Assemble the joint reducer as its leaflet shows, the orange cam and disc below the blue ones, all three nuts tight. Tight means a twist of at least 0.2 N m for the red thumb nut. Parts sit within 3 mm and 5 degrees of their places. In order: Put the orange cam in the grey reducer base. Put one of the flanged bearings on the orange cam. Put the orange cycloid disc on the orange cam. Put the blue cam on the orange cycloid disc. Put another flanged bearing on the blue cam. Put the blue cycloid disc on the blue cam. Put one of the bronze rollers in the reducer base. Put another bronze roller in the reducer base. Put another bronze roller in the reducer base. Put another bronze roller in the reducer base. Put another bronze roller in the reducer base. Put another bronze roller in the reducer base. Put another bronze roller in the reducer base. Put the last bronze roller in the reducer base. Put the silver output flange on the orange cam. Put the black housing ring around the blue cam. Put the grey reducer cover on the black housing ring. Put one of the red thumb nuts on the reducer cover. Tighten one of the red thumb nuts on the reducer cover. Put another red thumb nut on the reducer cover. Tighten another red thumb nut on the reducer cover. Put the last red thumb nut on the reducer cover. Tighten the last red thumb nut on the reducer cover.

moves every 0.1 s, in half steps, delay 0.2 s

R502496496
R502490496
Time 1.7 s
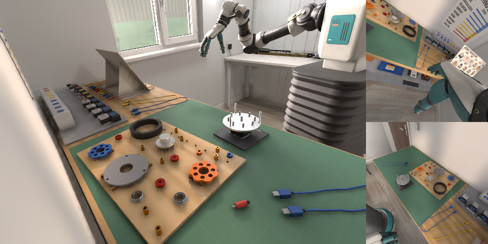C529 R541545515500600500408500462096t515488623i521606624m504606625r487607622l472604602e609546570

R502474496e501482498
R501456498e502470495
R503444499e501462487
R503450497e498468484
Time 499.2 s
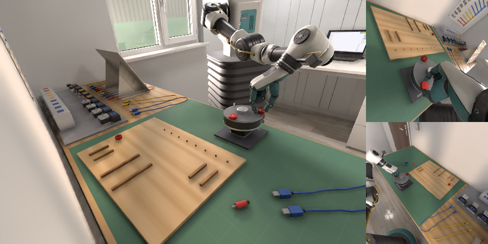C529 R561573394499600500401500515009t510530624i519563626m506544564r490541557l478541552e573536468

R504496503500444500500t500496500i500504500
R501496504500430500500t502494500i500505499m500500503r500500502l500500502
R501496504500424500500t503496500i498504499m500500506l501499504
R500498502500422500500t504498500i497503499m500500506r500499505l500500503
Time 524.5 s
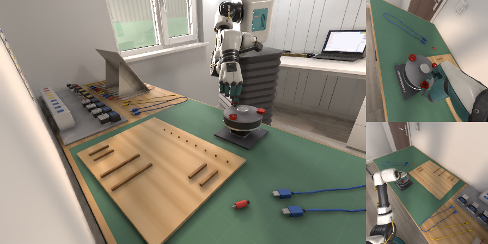C529 R544572413501600499467500406010t515530624i515564626m507545563r490543556l478541551e554564506

R504494503502612500500
R504494503502612502500
R504494503502610502500
R504494501502608502500
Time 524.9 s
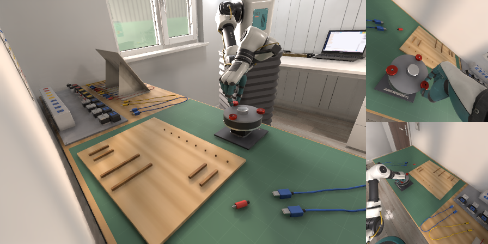C529 R544572413501600499410500457010t515529624i515564626m507545563r490543556l478541551e569557498

R504494503502592500500
R504494503502574500500
R504494503500564500500
R504494503500556500500
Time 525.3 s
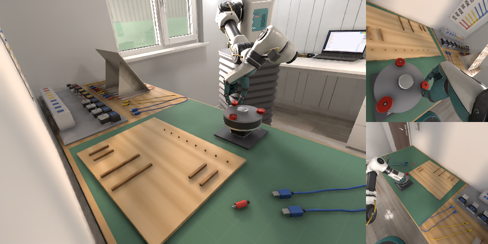C529 R544573412500600500402500520010t514530624i515564626m507545563r490543556l478541551e573540487

R503494505500534500500t503512496i502486496
hold
hold
hold
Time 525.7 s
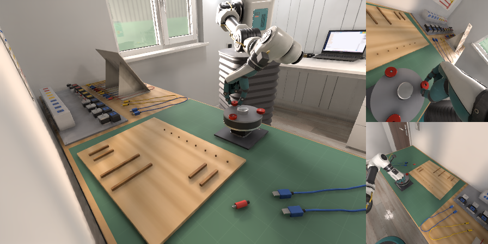C529 R544573413500600500411500545010t515530624i515564626m507545563r490543556l478541551e574529482

R502494502500494500500t501505499i501493499
R502494502500484500500t500499500i500501500
R502494502500464500500t500498500i500502500
R502494502500442500500t500496500i500504499
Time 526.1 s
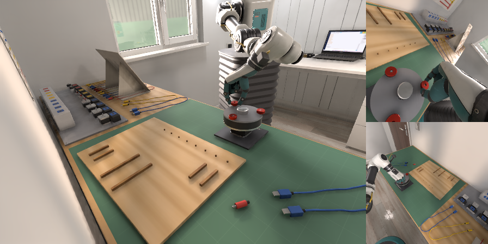C529 R544572412500600500408500538012t515529624i515566626m507545563r490543556l478541551e574531482

R501496504500424500500t500496500
R501498504500410500500
R501498504500400500500i500502500m500499503r500499502l500499501
R502498502500392500500i500501500m500499506r500496504l501497503
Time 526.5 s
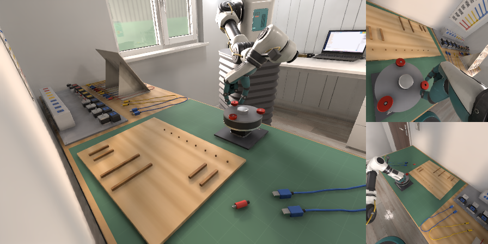C529 R544572412500600500400500492017t515525624i515569625m507545563r490543556l478541551e572548491

R502496502500388500500r500499505l501498505
R500496502498384500500m499500506r500499503
R502496502498384500500i500499500m499500506r500501504
R502496502500384500500r500501503l500500502
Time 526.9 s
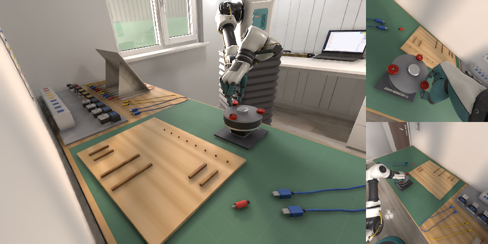C529 R544572413500600500444500417018t515524624i515570625m506543570r490541561l479539556e563561502

R502496502500384500500i500499500r500501503
R502496502500384500500r500500502l500500502
R502496502500384498500m500500501
R502494502501384496500r500499501l500500502
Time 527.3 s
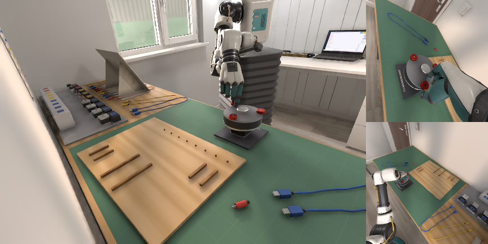C529 R544573413498600500522501402017t515524624i515570625m506543573r490542564l478539558e544562506

R500494502501388496500r500499501
R500494502500392498500
R502494502500402498500r500499501
R504492503500420498500l501500500
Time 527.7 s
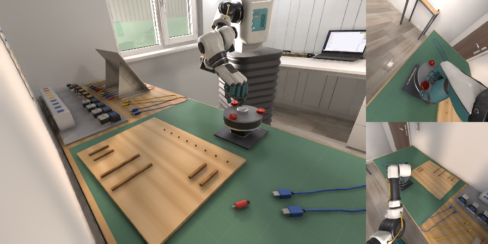C529 R544573413499600500584501447017t515524624i515570625m506543574r490541565l478539560e536550499

R502494502500434498500
R499494504500440500500
R501494504500454500500
R503494505500476500500
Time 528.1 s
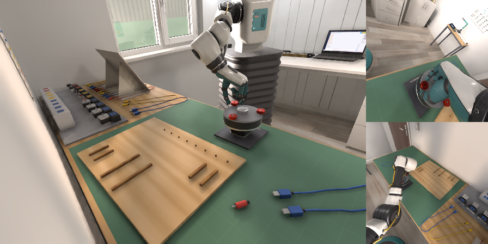C529 R544572412500600500599500486017t515524624i515570625m506543574r490540566l479539560e541535488

hold
hold
hold
R503496505500502500500t500504500i500495500
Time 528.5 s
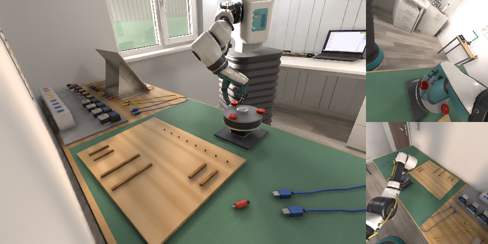C529 R544572412500600500600500497017t515524624i515570625m506543574r490540566l479539560e543530485

R504498503500506500500
R502498502500518500500t500504500i500495500
R501496504500532502500t500499500i500495500
R501496504500552502500t500501500i500498500
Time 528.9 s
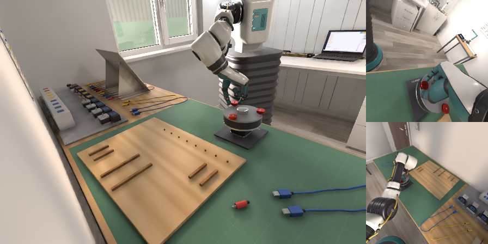C529 R544572412500600500600500491013t515527624i515566626m506543574r490540566l479539560e542533486

R501496504498568500500t501505499i501494499m500500499r500500499l500500499
R501496504498580498500t501510498i502490497m500500497r500500497l500500497
R501496504500594500500t501512497i502488496
R504496503500604500500i501488496m500500497r500500497
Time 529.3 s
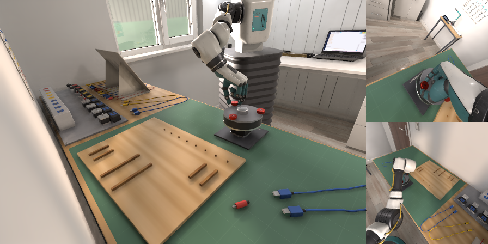C529 R544572413499600500586500449010t515529624i516564626m506543573r490540565l479539558e536547497

R504496503498606500500t502512497i501486496m500500497r500500497l501501497
R504496503498608500500m500500497
R502496502500608500500m500500497r500500497
R502496502500608500500m500500497r500500497l500500498
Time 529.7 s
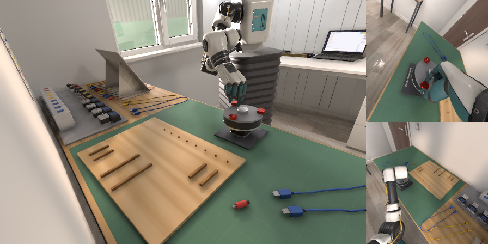C529 R544572413500600500520500402010t514529624i515564625m506543569r490540561l479540555e540560506

R502496502500608500500
R502496502502608502500m500500497r500501498l500500498
R504496503502608502500
R504496503502608502500
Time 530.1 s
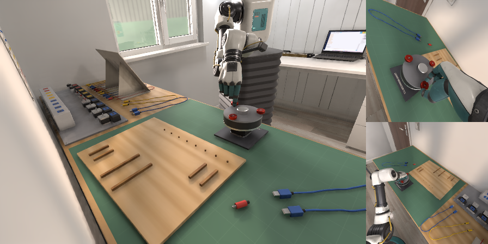C529 R544572413501600499455500411010t515529624i515564625m506543566r490540558l479540553e557563505

R504496503502608500500m500501498r499501499l500501499
R504496503502608500500
R504496503502606500500
R504496503502598500500i502487496m500501499r500501499l500501499
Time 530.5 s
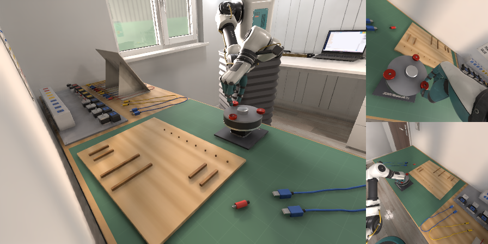C529 R544572413501600499406500467010t515529624i515564625m506544563r490541557l478541552e570555496

R504494503502582500500
R504494503502568500500
R504496503500560500500
R503494505500546500500
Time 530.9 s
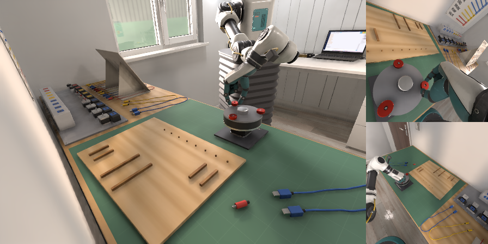C529 R544572412500600500405500531010t514529624i515564626m506545562r490542556l478542551e573538485

hold
hold
R504496503500500500500
hold
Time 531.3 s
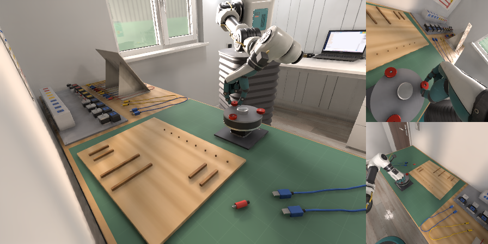C529 R544572413500600500411500545010t515529624i515564626m506545562r490542556l478542551e574529482

hold
R504494503500494500500t501508498i501491497r500501500
R504494503500484500500t500502499i500497499r500501500
R504496503498464500500t500499500i500501500r500499500
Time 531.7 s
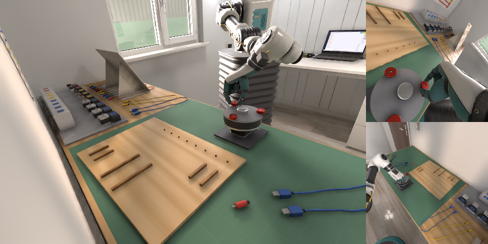C529 R544572412500600500410500544010t515529624i515564626m506545562r490542556l478542551e574529482

R501496504498442500500t500496500i500503500r500499500
R501496504500422500500t500495500i500503500
R501496504500412502500
R502498502500402502500t500499500
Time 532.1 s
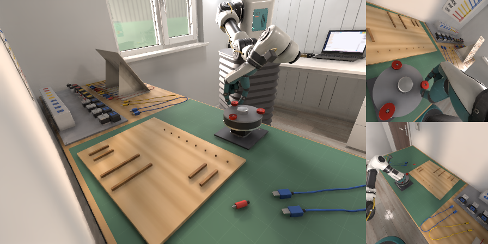C529 R544572413500600500400501508016t515526624i515568626m506545562r490542556l478542551e573544489

R500498502500392500500i500501500m500499503r500499502l500499502
R499496504500386500500t500500501m500498507r500499504l500499503
R499496504500384502500m500499508l501498506
R502496502500384502500m500499506r500499506l500500504
